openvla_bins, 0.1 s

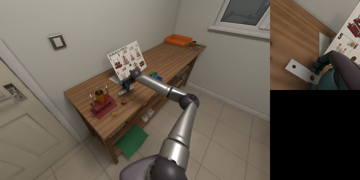R -74 -5 894, 0 73 69, -60 -55 58, 25, tips 15 23 125, 24 62 126, 6 62 125, -10 41 58, -22 41 53. Base. Camera 651, 0 -73 -68

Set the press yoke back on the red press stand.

128 126 125 131 127 129 27 128 128 128 128 128 128 128 128 128 128 128 128 128 128 128 128 128 128
